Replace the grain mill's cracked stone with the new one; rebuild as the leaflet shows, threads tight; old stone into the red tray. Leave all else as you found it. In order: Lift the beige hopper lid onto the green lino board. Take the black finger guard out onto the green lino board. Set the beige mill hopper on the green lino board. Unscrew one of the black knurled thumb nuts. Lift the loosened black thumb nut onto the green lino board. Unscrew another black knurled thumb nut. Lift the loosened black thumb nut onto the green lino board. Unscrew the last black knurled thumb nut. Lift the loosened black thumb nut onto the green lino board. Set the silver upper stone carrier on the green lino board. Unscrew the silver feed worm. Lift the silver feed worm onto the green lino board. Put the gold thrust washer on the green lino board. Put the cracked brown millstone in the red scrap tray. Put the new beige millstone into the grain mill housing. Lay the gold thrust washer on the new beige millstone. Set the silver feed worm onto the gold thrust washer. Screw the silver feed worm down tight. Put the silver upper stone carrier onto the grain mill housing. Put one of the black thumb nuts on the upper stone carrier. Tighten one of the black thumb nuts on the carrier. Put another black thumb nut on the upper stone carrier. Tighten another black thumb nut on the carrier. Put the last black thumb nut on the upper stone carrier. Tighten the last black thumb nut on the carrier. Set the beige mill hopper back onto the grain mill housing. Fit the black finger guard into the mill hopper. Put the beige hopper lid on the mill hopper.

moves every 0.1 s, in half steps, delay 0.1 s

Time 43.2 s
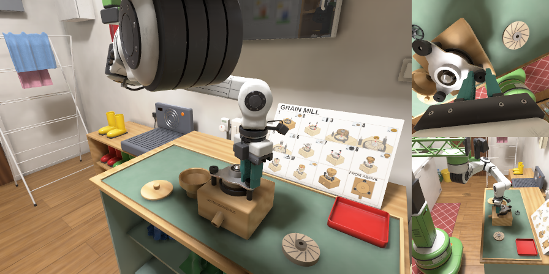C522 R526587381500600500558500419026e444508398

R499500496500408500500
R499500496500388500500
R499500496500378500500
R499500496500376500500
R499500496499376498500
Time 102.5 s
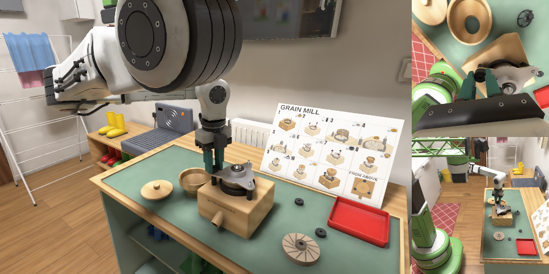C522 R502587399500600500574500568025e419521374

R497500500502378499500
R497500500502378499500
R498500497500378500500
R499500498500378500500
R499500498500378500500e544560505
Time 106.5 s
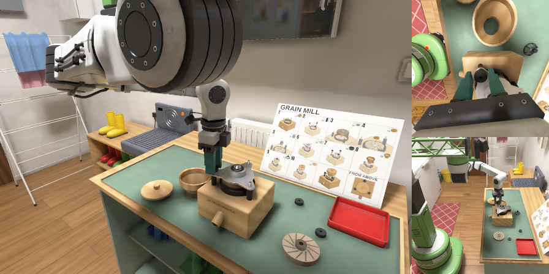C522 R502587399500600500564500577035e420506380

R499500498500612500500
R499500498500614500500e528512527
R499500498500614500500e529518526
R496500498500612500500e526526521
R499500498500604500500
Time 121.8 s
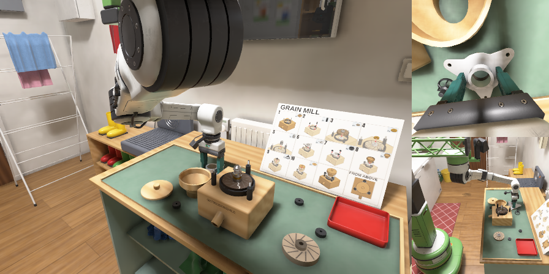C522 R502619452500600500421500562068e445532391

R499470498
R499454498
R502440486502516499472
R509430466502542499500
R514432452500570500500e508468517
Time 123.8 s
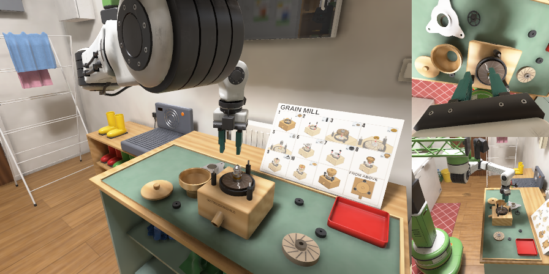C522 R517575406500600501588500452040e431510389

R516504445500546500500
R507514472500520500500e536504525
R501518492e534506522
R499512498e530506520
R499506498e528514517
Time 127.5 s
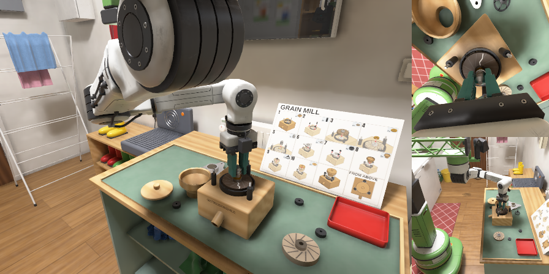C522 R520589397500600500582500557024e434534382

R499500498500378500500
R498500497500378500500e537556490
R498500497500378500500
R498500497500378500500
R498500497500378500500
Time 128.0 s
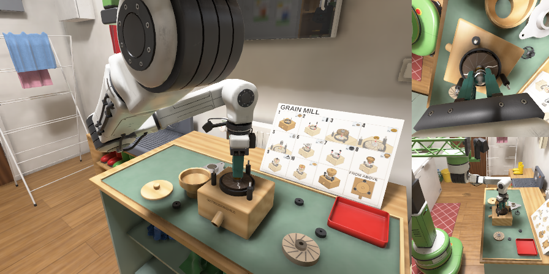C522 R520589397500600500485500599024e438549374

R498500497500378500500
R498500497500378500500e551554482
R498500497500378500500e541534494
R498500497500378500500e528512507
R498500497500378500500e521502514
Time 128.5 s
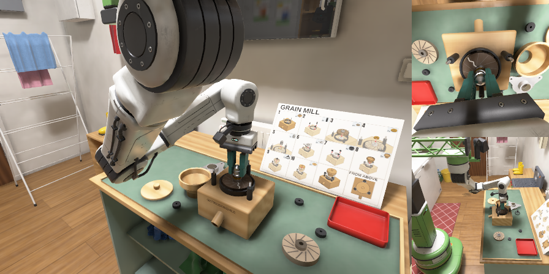C522 R520589397500600500405500530024e444560367

R498500497500378500500e519498518
R498500497500380500500e517496520
R498500497500382500500e517496520
R498500497500396500500e517496520
R498500497500420500510e520496520
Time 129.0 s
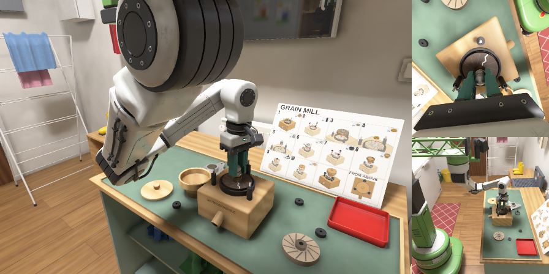C522 R519589397500600500429500429024e444560367

R498500497500454500509
hold
hold
R499500498
hold
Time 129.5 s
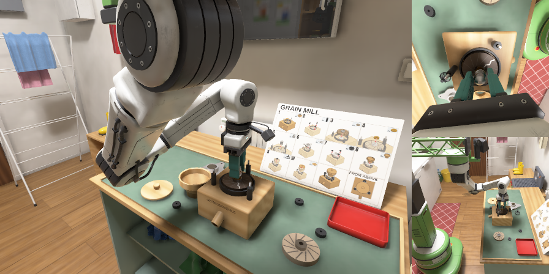C522 R519589397500600500452500412033e444560367

R499500498500506500500e513488528
R499500498500530500500e493454550
R499500498502562499500e480420570
R499500498502592499500e483414570
R499500498500612500500
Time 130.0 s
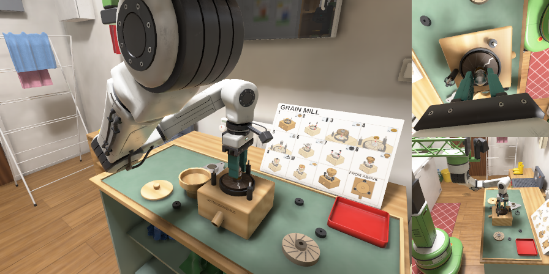C522 R519589397500600500428500431033e437547375

R499498498500620500500
R498498497499620498500e512446546
R498500497499622498500
R497500500500622500500
R499500498500622500500e525452544
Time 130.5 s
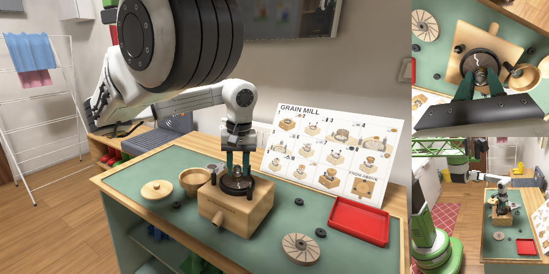C522 R519589397500600500405500533033e434532383

R499500498500620500500
R499500498500616500500e524472532
R499500498500614500500
R499500498500616500500
R498500497500618500500
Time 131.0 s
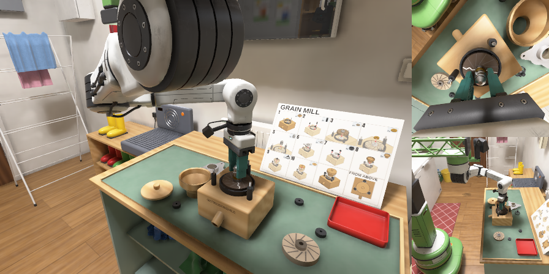C522 R520589397500600500483500599033e434520388

R499498498500620500500
R499498498499622498500
R499500498499618498500
R498500497502614499500e531492522
R499500498502612499500e528508517
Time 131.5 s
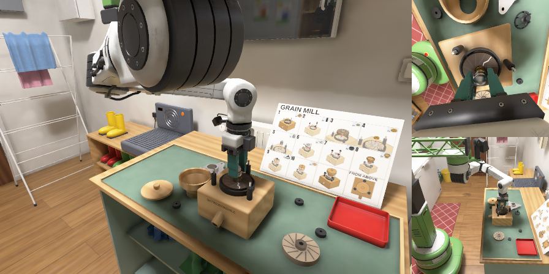C522 R519589397500600500579500561033e435511392

R499500498500610500500
R499500498500610500500e530502520
R499500498500612500500e528512517
R498500497500606500500e525520514
R499500498500594500500e526516515
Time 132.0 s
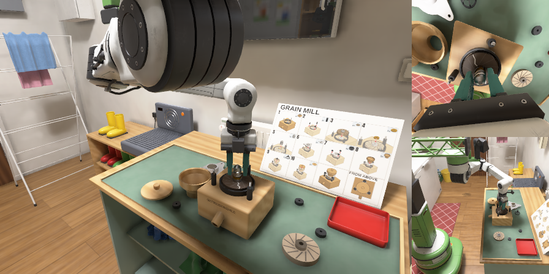C522 R519589397500600500594500465033e435510392

R499500498500572500483e527524512
R499500498500540500500
hold
hold
hold
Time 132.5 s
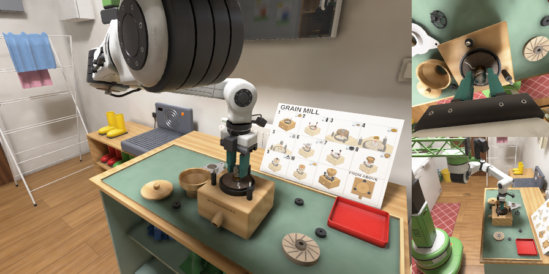C522 R519589397500600500570500429029e435511392

hold
R498500497500490500500
R498500497502464499500
R499500498500432500500
R499500498500404500500
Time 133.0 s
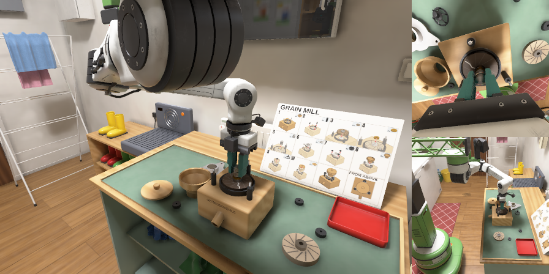C522 R519589397500600500582500442025e435513391

R499500498500386500500
R498500497500378500500
R498500497500378500500
R498500497500378500500
R499500498500378500500
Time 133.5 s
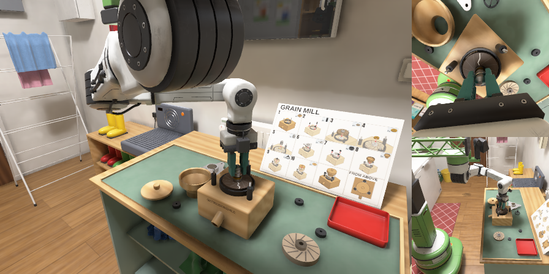C522 R519589397500600500591500541025e434526386

R499500498500378500500
R499500498500378500500
R498500497500378500500
R498500497500378500500e536556491
R498500497500378500500
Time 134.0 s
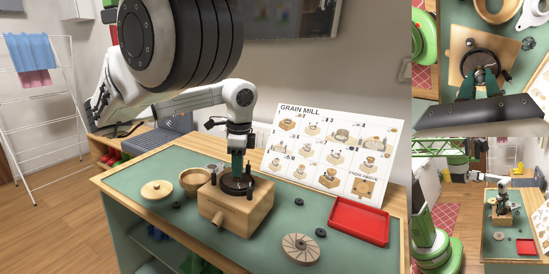C522 R520588397500600500503500600025e435540379

R498500497500378500500
R499500498500378500500
R499500498500378500500
R499500498500378500500
R498500497500378500500e548548484
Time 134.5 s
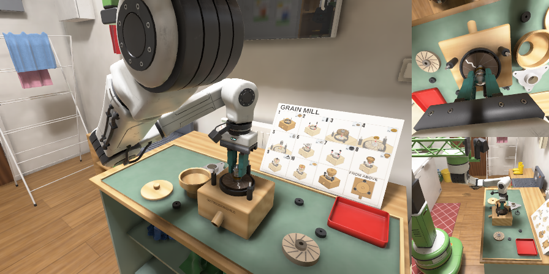C522 R519588397500600500412500547025e442556370

R498500497502378499500e536526498
R498500497500378500500e524508512
R498500497500378500500e520500517
R498500497500384500500e519496518
R498500497500400500500e517496520
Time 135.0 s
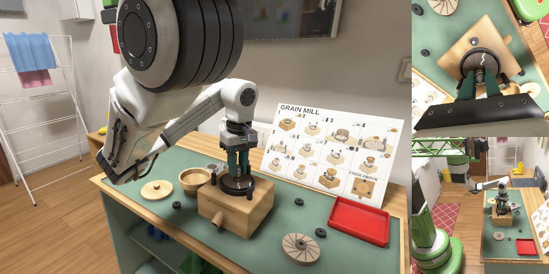C522 R519588397500600500419500442024e444560367

R498500497500426500510e517496520
R498500497500460500509
hold
R499500498
hold
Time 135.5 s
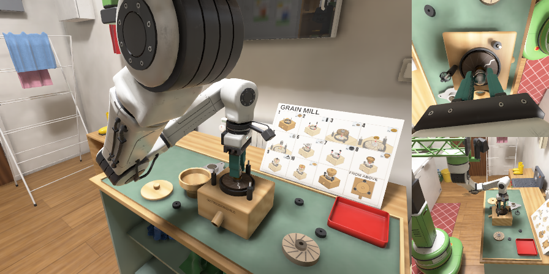C522 R519588397500600500453500412034e444560367

hold
hold
hold
R499500498502532499500e493454548
R499500498502566499500e474414572
R496500498500592500500e480410573
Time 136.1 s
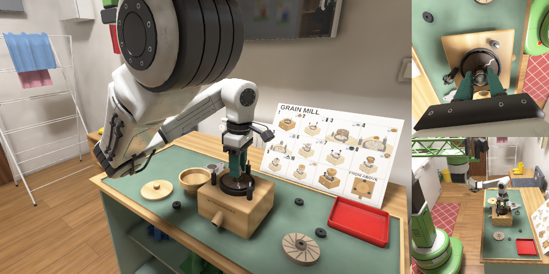C522 R519588397500600501434500425033e439551373

R498500497499610498500
R499500498499620498500
R497498500500622500500e512444549
R499498498500622500500
R499500498500622500500
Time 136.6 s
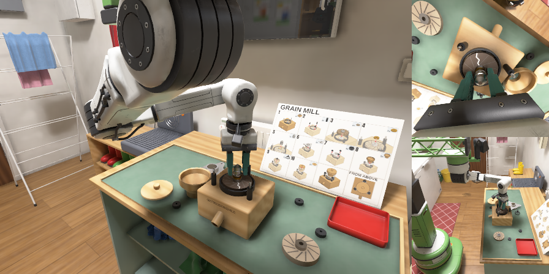C522 R519588397500600500402500522033e434534382

R499500498500622500500e521454542
R499500498500622500500
R499500498500618500500
R498500497500612500500e528482527
R498498497499614498500
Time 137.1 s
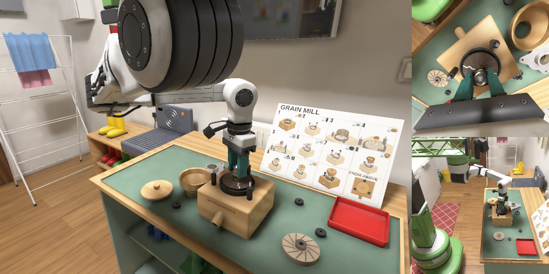C522 R519588397500600500473500596033e434522388

R499500498499618498500
R497500500502622499500e532464533
R499500498502622499500
R499500498500618500500
R499500498500614500500e532494523
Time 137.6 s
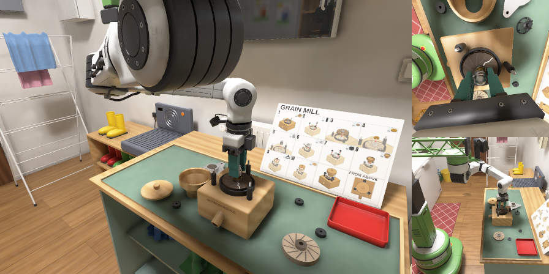C522 R519588397500600500573500568033e435511391

R499500498500612500500e528512517
R498500497500610500500
R498500497500610500500e529506518
R499500498502610499500e526512515
R499500498502606499500e525516514
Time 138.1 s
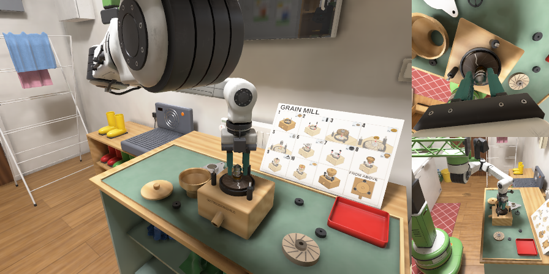C522 R519588397500600500597500475033e435509392

R499500498500594500500e529516516
R499500498500574500483e528520514
R499500498500540500500
hold
hold
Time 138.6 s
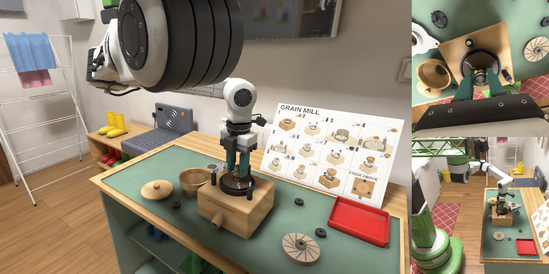C522 R519588397500600500570500429032e435510392

hold
hold
R499500498500490500500
R499500498500464500500
R499500498500432500490
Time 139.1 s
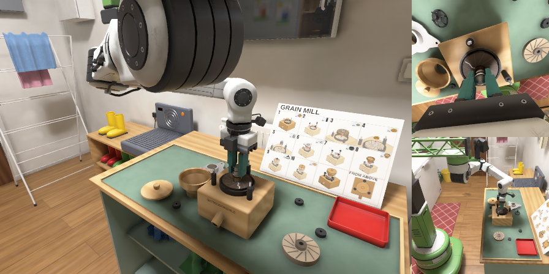C522 R519588397500600500578500437024e435511392

R499500498500404500500
R499500498500386500500
R499500498500380500500
R499500498500378500500
R499500498500378500500
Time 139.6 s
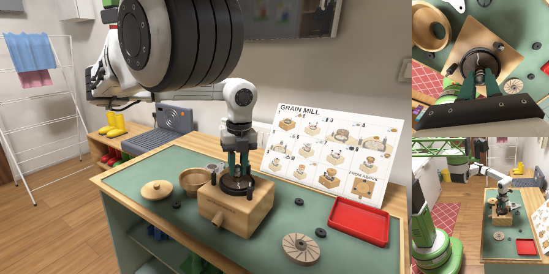C522 R519588397500600500595500531024e434522387

R499500498500378500500
R499500498500378500500
R498500497500378500500
R498500497500378500500
R498500497500378500500
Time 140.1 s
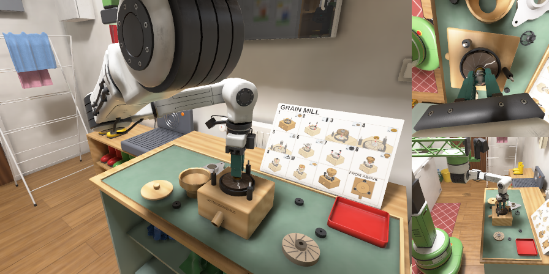C522 R520588397500600500514500599024e435537381

R498500497500378500500
R498500497500378500500
R498500497500378500500
R498500497500378500500e548558484
R498500497500378500500
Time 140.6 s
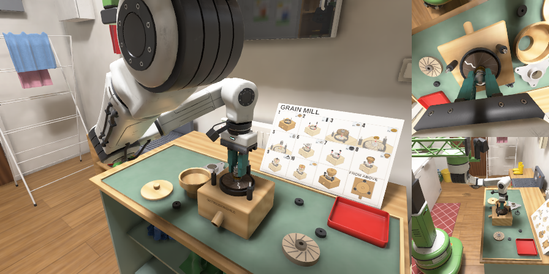C522 R520588397500600500417500556024e440553372

R498500497500378500500e549548486
R498500497500378500500e539526498
R498500497500378500500e527508512
R498500497500378500500e520500517
R498500497500384500500e520496520
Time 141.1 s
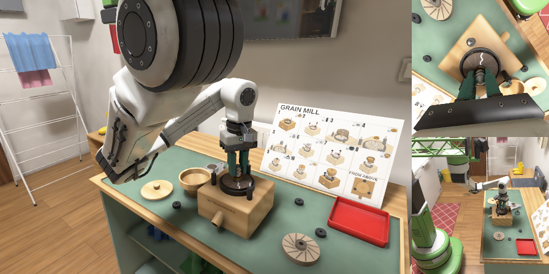C522 R519588397500600500413500450024e444560367

R498500497500402500500e517496520
R498500497500426500510e518496521
R498500497500460500500
hold
hold
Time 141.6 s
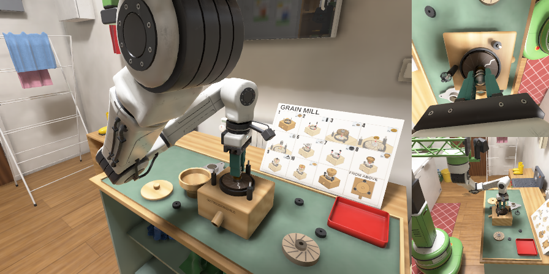C522 R519588397500600500453500412026e444560367

hold
hold
R499500498500510500500e512484529
R499500498500538500500e491446554
R499500498500568500500e478416571
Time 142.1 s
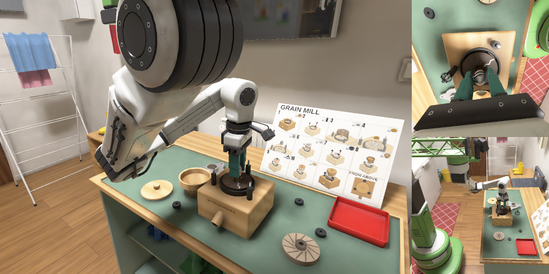C522 R519588397500600500442500418034e441555371

R499500498500596500500e488418567
R499500498499614498500
R499500498499620498500e506444548
R497498500500622497500
R499498498502622499500
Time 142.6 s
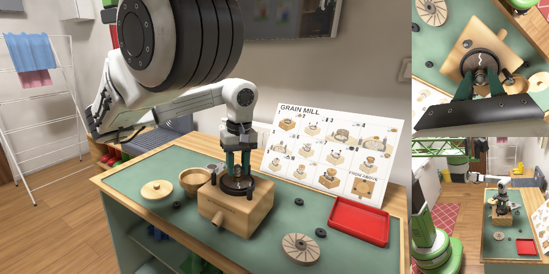C522 R519588397500600500400500504034e434536381

R499500498500622500500e521450544
R499500498500622500500
R497498500500620500500
R499500498500616500500e528476531
R499500498500614500500
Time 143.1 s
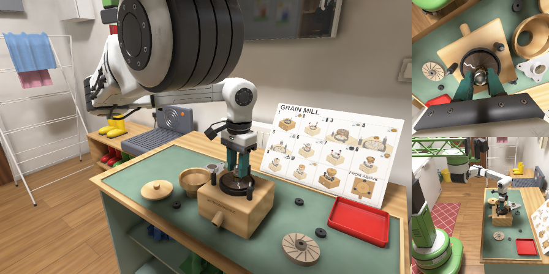C522 R519588397500600500458500591034e434523387

R498500497500616500500
R498500497500618500500
R499500498500620500500
R499500498500620500500
R499500498500618500500
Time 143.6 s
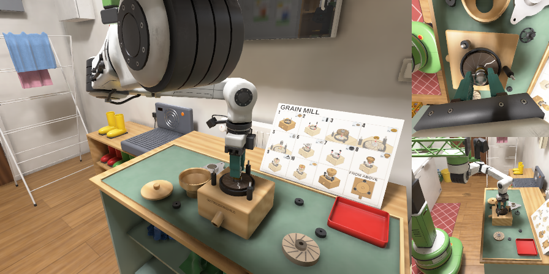C522 R519588397500600500560500580034e435513391

R499500498499614498500e531494522
R499498498499614498500e528506517
R499500498502614499500e528508517
R499500498502614499500e528508517
R499500498500612500500e530512517
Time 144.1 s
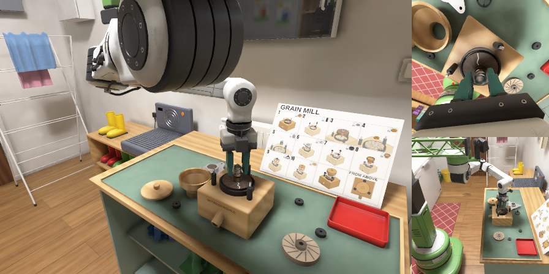C522 R520588397500600500599500488034e435509392

R498500497500604500500e528518514
R498500497500590500500e528520514
R499500498500562500482e527526512
R499500498500530500500
hold
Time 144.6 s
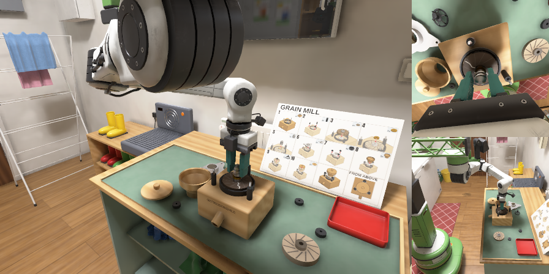C522 R519588397500600500570500429034e435511392

hold
hold
hold
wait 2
R499500498500468500500
R499500498500436500500
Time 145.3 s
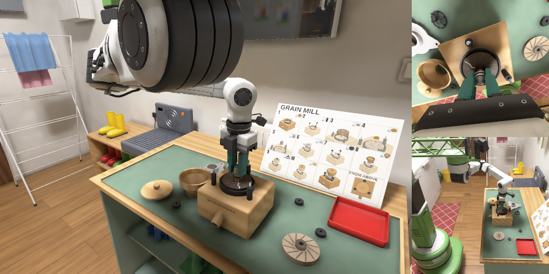C522 R519588397500600500576500435025e435512391

R499500498500406500500
R499500498500388500500
R499500498500380500500
R499500498500378500500
R499500498500378500500
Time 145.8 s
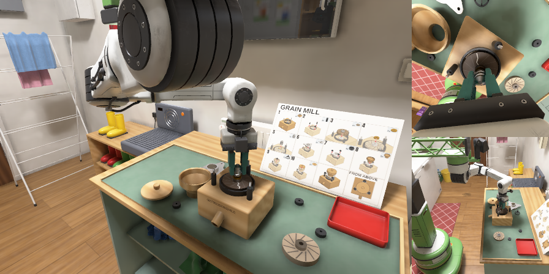C522 R520588397500600500596500527025e434523387

R499500498500378500500
R499500498500378500500
R497500500500378500500e531554494
R496500498500378500500
R496500498500378500500
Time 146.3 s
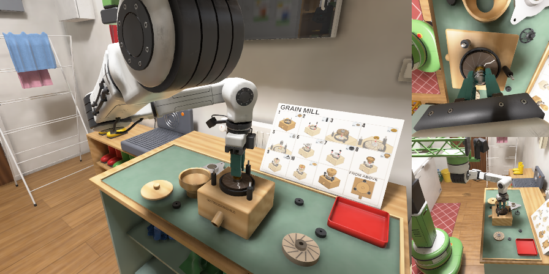C522 R520588397500600500518500598025e435536381

R498500497500378500500
R498500497500378500500
R498500497500378500500
R498500497500378500500e546558485
R498500497500378500500
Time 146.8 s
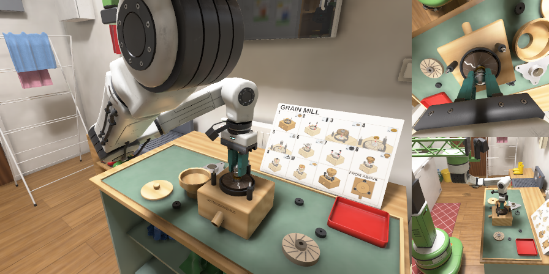C522 R520588397500600500420500560025e440552373

R498500497499378498500e551552484
R498500497499378498500e539532496
R498500497500378500500e527510510
R498498497500378500500e520498517
R498498497500382500500e520496520
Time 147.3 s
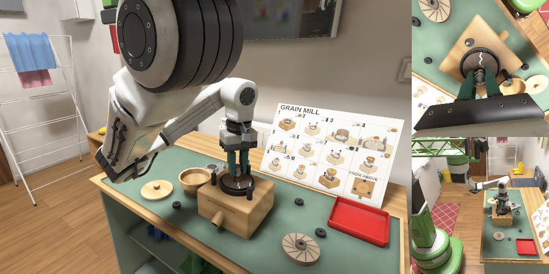C522 R519588397500600500411500454025e444559368

R499496498499398498500e518496521
R499496498500420500500e518494521
R499498498500454500500
R499500496500482500500
hold
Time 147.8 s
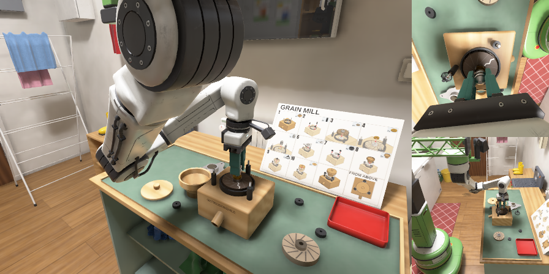C522 R519587397500600500452500412025e444559368

hold
R499476498e511474542
R503456498502504499500e508452561
R526456495502514499500e522438579
R554476492499528498500e541428592
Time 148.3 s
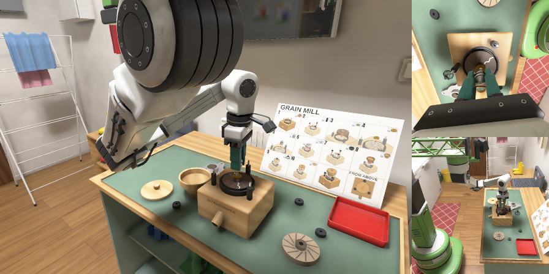C522 R522581396500600501449501414025e443551376

R582504489500558500500e559404608
R598530487500586500500e583400608
R604550485500600500500e602436583
R601560484499602498500e614480552
R596568485500604497500e615502533
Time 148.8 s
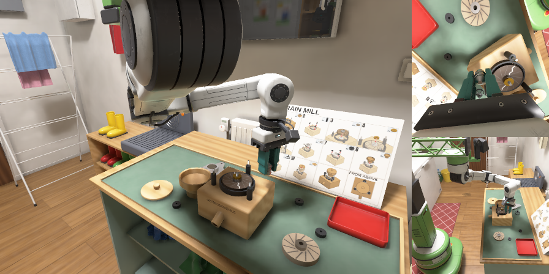C522 R546589393499600500405499470025e461532397

R590574487500604497500e613520517
R583584488502604499500
R573590488502600499500
R553590490502578499500
R532586493500550500500
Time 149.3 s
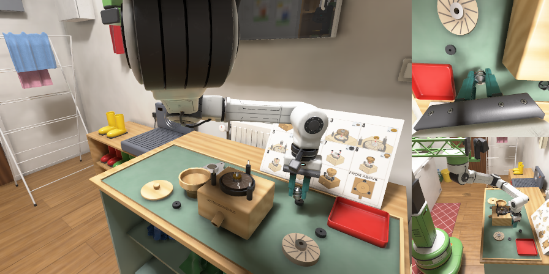C522 R567610391500600500415500553025e482536399

R514568495500526500500
R502548496
R496530498e524518489
R496518498e525512494
R499508498
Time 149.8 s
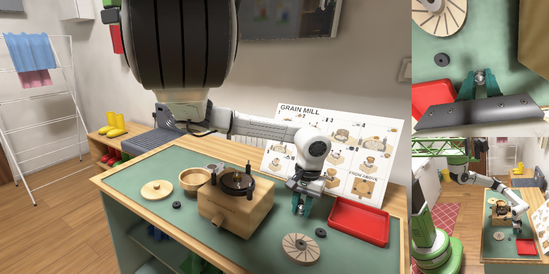C522 R568622391500600500422500563025e486540397

hold
hold
R499500498500500500515
hold
hold
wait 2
